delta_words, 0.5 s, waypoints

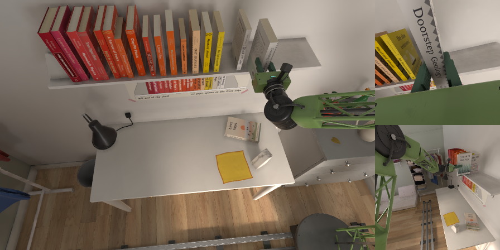R 267 543 593, -9 1 100, 100 0 9, 27. Base. Camera 2093, -1 87 50, 100 2 0

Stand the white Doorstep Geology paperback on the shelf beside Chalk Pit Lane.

R left 9 down 12 away 101 tipaway 0 close 10 B500500500
